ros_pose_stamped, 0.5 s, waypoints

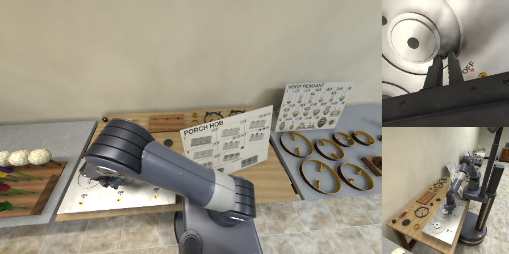R 205 494 79, 0 -1 -100, -67 -74 1, 12. Base. Camera 13 149 778, 59 -5 -81, -9 -100 0
pose: {position: {x: 0.2047, y: 0.4941, z: 0.0792}, orientation: {x: 0.934, y: -0.358, z: 0.000, w: 0.005}}
gripper: {position: 0.0118}
base: {forward: 0.0000, left: 0.0000, turn_left: 0.000}

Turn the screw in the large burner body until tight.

pose: {position: {x: 0.2037, y: 0.4875, z: 0.0790}, orientation: {x: 0.977, y: 0.213, z: 0.001, w: 0.001}}
base: {forward: -0.0001, left: 0.0000, turn_left: 0.000}
